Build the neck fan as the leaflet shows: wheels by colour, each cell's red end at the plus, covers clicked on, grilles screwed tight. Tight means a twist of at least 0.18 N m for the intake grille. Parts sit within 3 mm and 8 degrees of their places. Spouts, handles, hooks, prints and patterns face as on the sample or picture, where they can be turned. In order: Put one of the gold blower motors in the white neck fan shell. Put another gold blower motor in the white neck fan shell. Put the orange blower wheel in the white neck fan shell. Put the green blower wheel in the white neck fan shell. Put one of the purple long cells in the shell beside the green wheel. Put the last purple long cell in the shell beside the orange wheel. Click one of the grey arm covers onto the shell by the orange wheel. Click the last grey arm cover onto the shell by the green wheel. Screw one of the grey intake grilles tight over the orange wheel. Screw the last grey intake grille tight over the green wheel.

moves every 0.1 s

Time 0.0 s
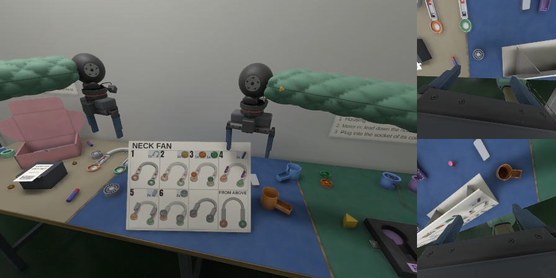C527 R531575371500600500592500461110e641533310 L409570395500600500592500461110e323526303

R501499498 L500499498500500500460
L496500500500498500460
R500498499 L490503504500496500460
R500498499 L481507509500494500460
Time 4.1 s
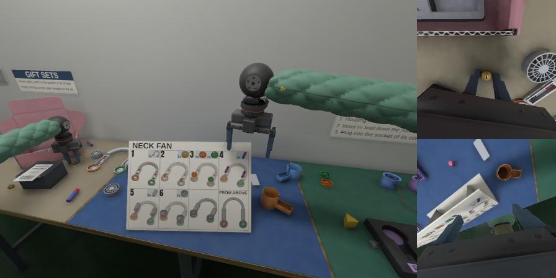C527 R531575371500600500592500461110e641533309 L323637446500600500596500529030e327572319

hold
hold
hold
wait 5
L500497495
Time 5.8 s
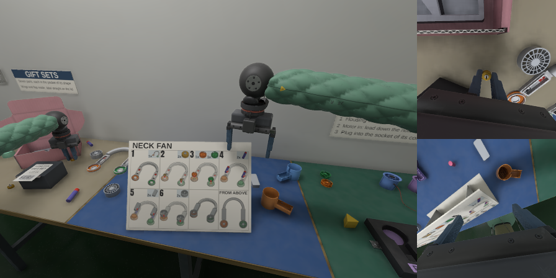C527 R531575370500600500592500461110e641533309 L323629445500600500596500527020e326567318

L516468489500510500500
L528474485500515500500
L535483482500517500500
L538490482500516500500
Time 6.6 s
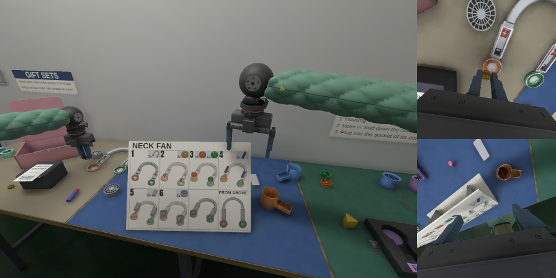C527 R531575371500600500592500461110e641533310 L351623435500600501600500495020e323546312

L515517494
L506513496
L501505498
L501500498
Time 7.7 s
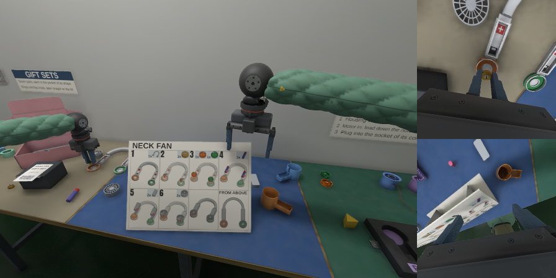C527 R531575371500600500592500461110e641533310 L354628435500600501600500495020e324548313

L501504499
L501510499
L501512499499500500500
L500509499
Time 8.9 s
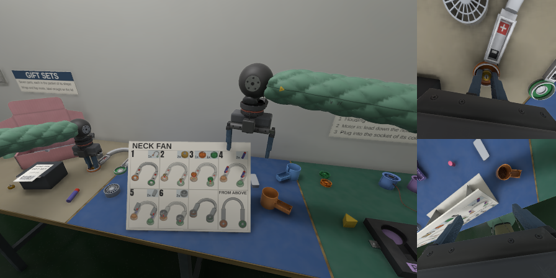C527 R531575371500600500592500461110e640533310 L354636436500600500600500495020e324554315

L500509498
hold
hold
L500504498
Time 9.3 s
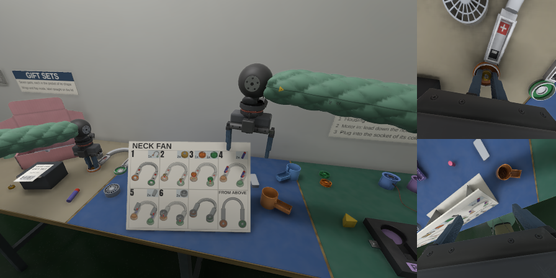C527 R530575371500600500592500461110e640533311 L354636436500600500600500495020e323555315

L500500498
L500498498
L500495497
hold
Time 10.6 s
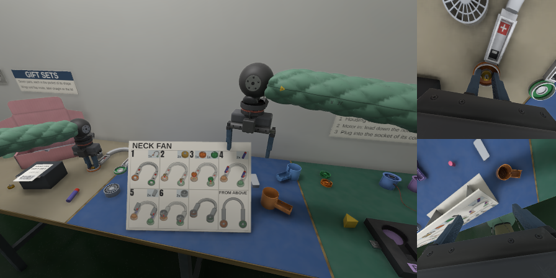C527 R531575371500600500592500461110e641533310 L354636435500600499600500495025e324554314

hold
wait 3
L500491498
L500483498
L497471496
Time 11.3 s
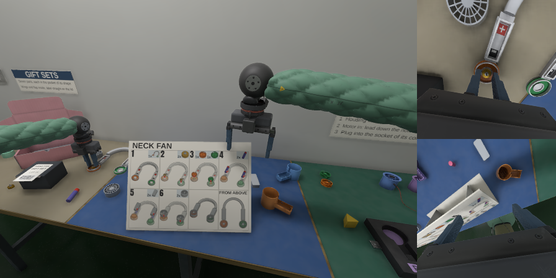C527 R531575371500600500592500461110e641533309 L354632435500600499600500495025e324553314

L493464493501501500515
L483460488501504500500
L474461483500507500500
L467463480500512500500
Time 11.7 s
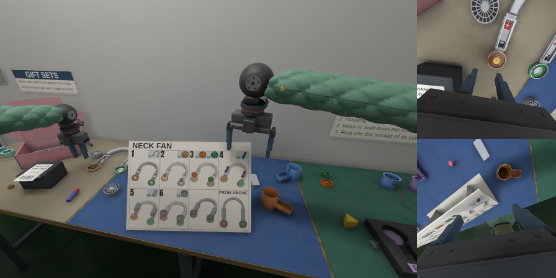C527 R531575371500600500592500461110e641533310 L346616430500600500599500488040e323536308

L465468479500516500500
L463474480500518500500
L461479481500518500500
L458487481500518501500
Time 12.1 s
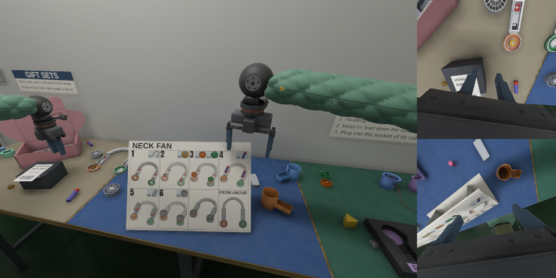C527 R531575371500600500592500461110e641533310 L329607422500600500593500462040e323522299

L456495480500518501500
L455498480500518500500
L455500479500518500500
L455501478500517501500
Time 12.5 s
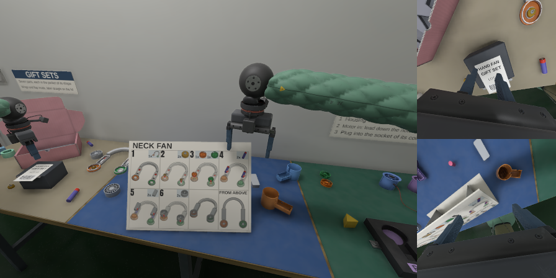C527 R531575371500600500592500461110e641533310 L309607414501600500579500439040e322519292

L457503478500517501500
L459507476500518500500e497505496
L460513474500519500500
L463519479500518501500
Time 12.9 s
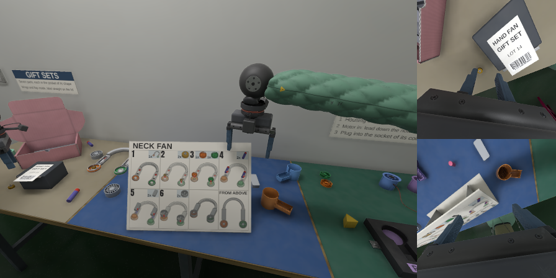C527 R531575371500600500592500461110e641533310 L291612405501600500560500420040e321518287

L467525485500518501500
L477529493500518501500
L487528498500517501500
L495522500500516500500
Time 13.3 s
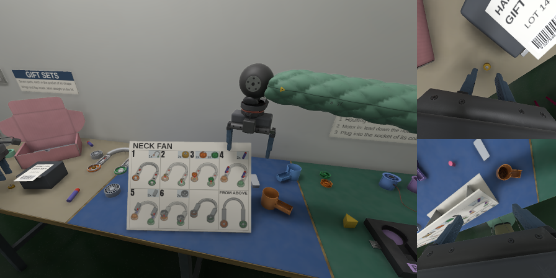C527 R531575371500600500592500461110e642533310 L283625403500600500538500407040e319525288

L499513499500512500500
L501505498500507500500
hold
hold
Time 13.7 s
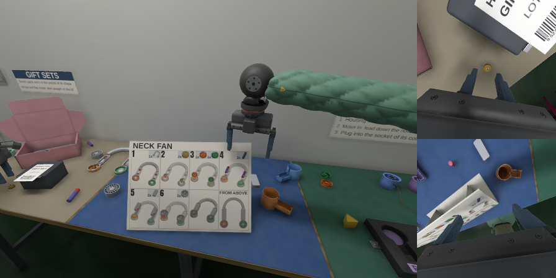C527 R531575371500600500592500461110e642533310 L282628403500600500529500404040e319527289

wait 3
L501498499
hold
L501498499
hold
hold
L501503498500500501490
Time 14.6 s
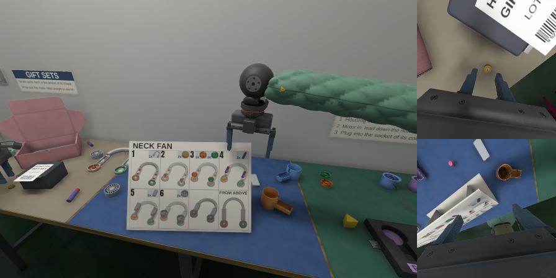C527 R531575371500600500592500461110e642533310 L283628403500600500529500404040e319527289

L501509496
L501515496
L500517498
L500514499
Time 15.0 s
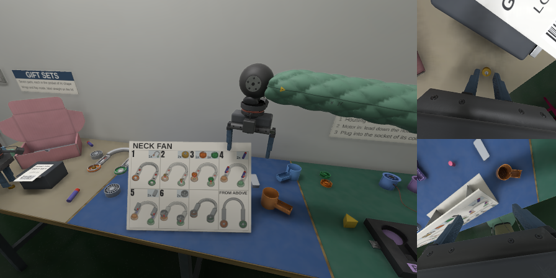C527 R531575371500600500592500461110e641533310 L283634402500600500529500404030e319529290

L500509499
L501503498
hold
hold
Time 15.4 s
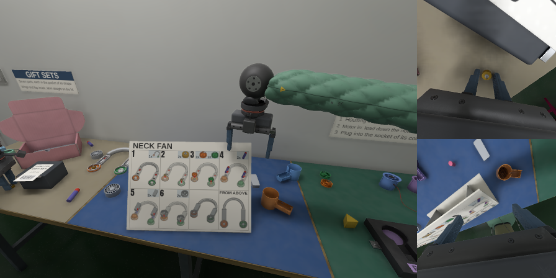C527 R531575371500600500592500461110e642533310 L283637402500600500529500404030e319530291

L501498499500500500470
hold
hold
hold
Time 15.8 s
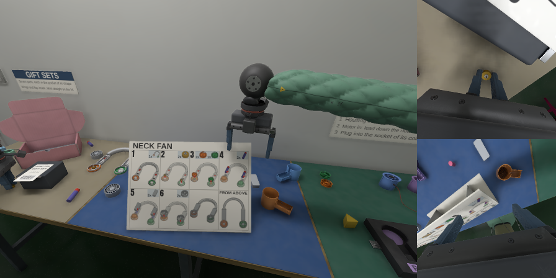C527 R531575371500600500592500461110e641533310 L283637402500600500529500404020e319530291

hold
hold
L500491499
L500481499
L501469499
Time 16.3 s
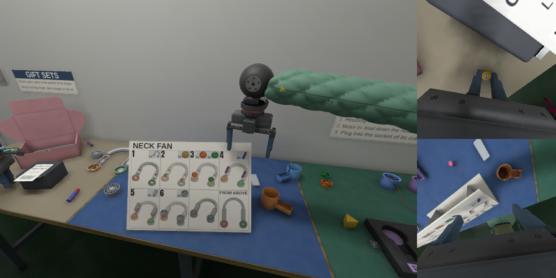C527 R531575371500600500592500461110e642533310 L283634402500600499529500404020e319529290

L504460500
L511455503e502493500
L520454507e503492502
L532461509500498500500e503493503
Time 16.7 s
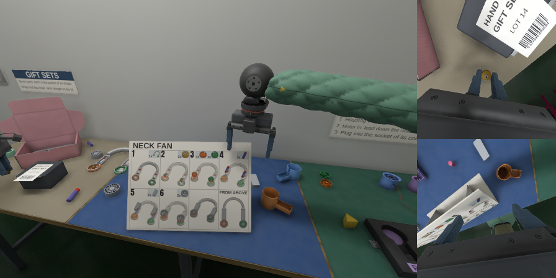C527 R531575371500600500592500461110e642533310 L287616404499600500529500404020e320522287

L543469509501495499500e503493504
L549477509500493499500
L551482509500492500500
L552490510500491500500
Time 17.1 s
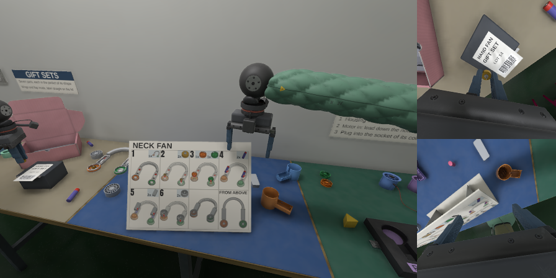C527 R531575371500600500592500461110e641533310 L307606408499600500538500408020e321517286

L552495512500491499500
L552499513500491499500
L553502514501491500500
L551504514501491500500
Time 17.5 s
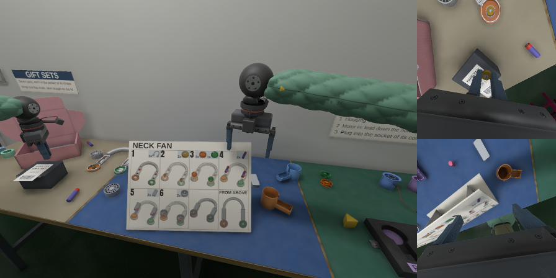C527 R531575371500600500592500461110e641533310 L329606414499600500551500414020e322519291

L551506515500491499500
L552507516500491499500
L551508516500491500500e502533532
L552508516500491500500
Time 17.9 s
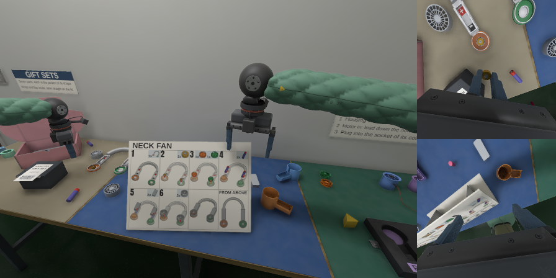C527 R531575371500600500592500461110e641533310 L351610421500600500562500421020e322527300

L551508516500490500500
L547508517501491500500
L542508518501492500500
L542511513500492500500
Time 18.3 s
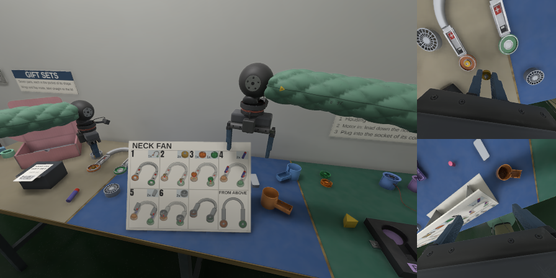C527 R531575371500600500592500461110e641533310 L371614429500600500572500430020e323547312

L546517505500491500500
L541521499501491500500
L533524497501491500500
L519521498500492500500
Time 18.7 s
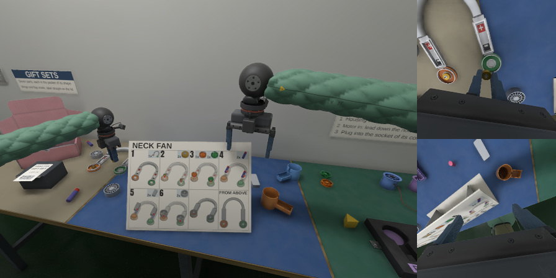C527 R531575371500600500592500461110e641533309 L388623430500600500581500441020e326569319

L508517498500494499500
L502510498
L500503498500499500500
hold
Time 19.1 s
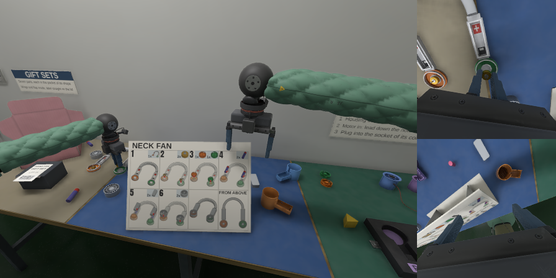C527 R531575371500600500592500461110e641533310 L390629430500600500584500445020e327573320

hold
hold
hold
L499498498
L499498497
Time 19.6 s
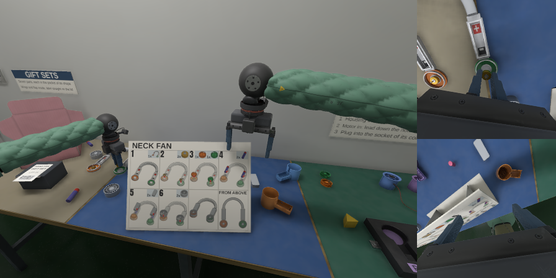C527 R531575371500600500592500461110e641533310 L390629430500600500584500445020e327573320

L499498497
hold
hold
L500504499
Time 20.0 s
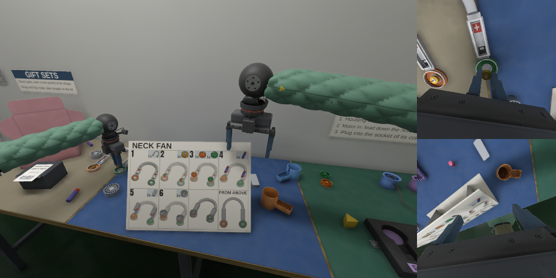C527 R531575371500600500592500461110e641533310 L390629430500600500584500445020e327572320

L500510499
L501512499
L500508499
L500504499
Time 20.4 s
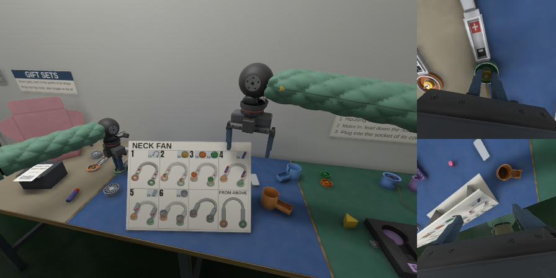C527 R531575371500600500592500461110e641533309 L390634430500600500584500445020e327574320

hold
hold
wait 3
L500499498
L500500498
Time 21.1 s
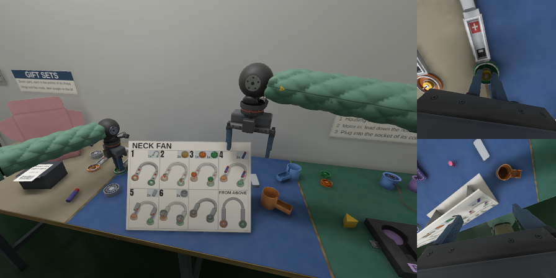C527 R531575371500600500592500461110e641533310 L390635430500600500584500445020e327574320

L500502498
L500503498
L500503498
L500506498
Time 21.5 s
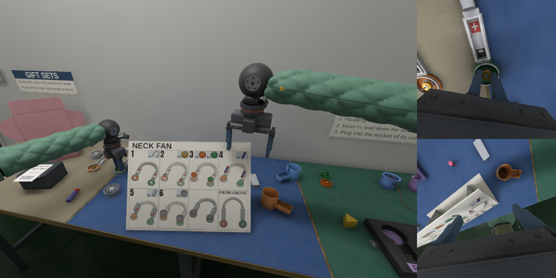C527 R531575371500600500592500461110e641533310 L390635430500600500584500445020e327574320

L500508498
L500510498500500500500
L499509498
L500508498
hold
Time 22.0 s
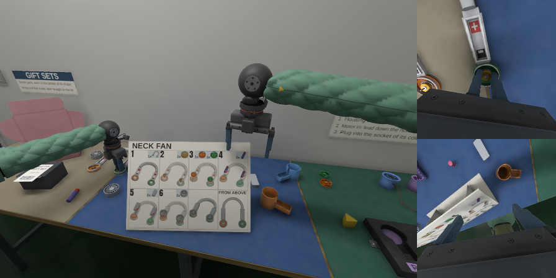C527 R530575371500600500592500461110e640533311 L390636431500600500584500445020e327575321

hold
L500504498
L500500498
L500497498
L500495498
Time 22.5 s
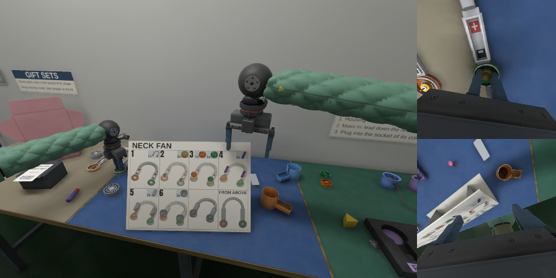C527 R530575371500600499592500461110e640533310 L390636430500600500584500445020e327575320

hold
L500495498
hold
hold
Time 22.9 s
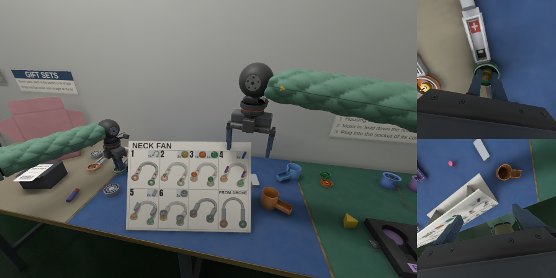C527 R531574371500600500592500461110e641533310 L390635430500600500584500445020e327574320

hold
L500500498
L500501498501500500510
L500500498501500500505
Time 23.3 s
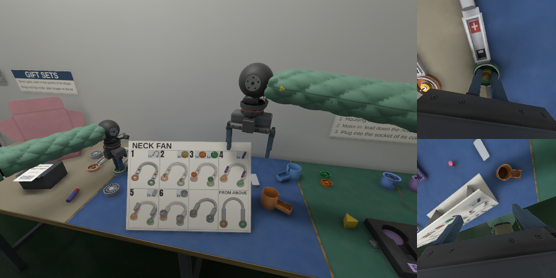C527 R531575371500600500592500461110e641533309 L390636430500600500584500445022e327574320

hold
hold
L500498499
hold
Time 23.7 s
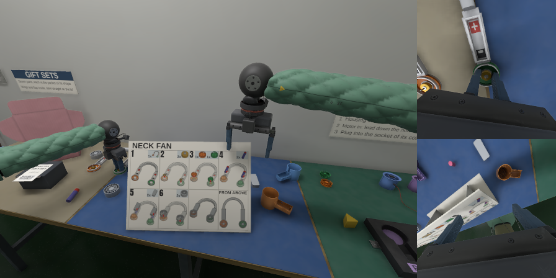C527 R531575371500600500592500461110e641533310 L390636430500600500584500445025e327574320

hold
hold
Re497494501
Re495479498
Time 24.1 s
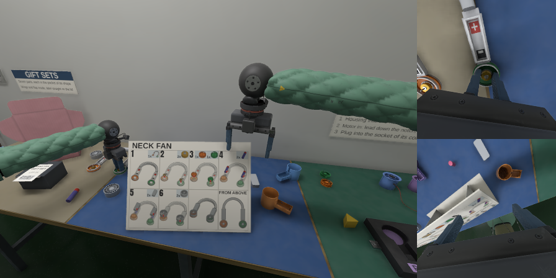C527 R531575371500600500592500461110e641532309 L390636430500600500584500445025e327574319

Re494469495
R500498498e492466494
Re491466494
Re489466494
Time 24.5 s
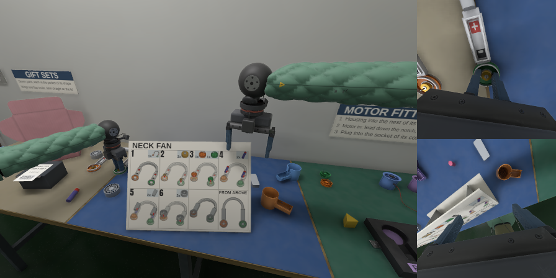C527 R531575371500600500592500461110e639517305 L390636430500600500584500445025e327574320

Re488467494
Re486468494
Re485468494
Re483468494
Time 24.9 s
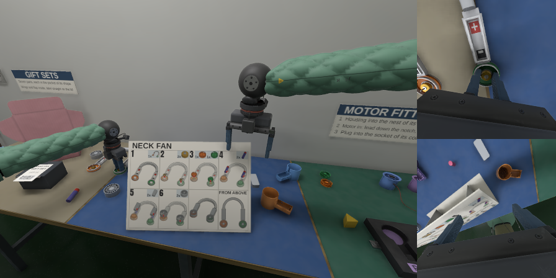C527 R531575371500600500592500461110e635501300 L390636430500600500584500445025e327574320

Re482469494
Re480471495
Re478471495
Re477473495
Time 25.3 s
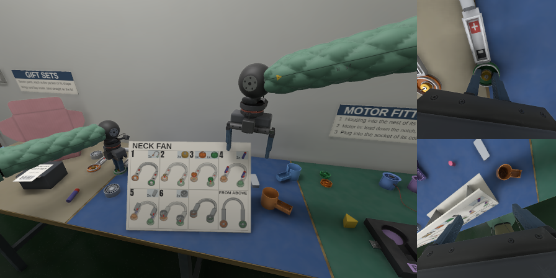C527 R531575371500600500592500461110e628486296 L390636430500600500584500445025e327574320

Re477475495
Re482484499
hold
hold
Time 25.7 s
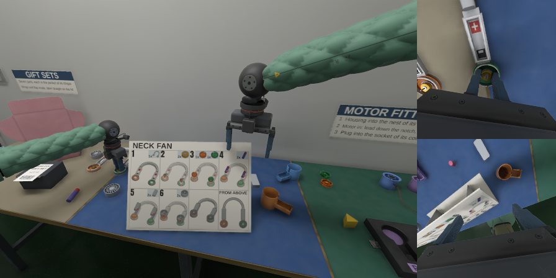C527 R531575371500600500592500461110e623478292 L390636430500600500584500445025e328574320

hold
hold
hold
R507499497500500500460 L499490498
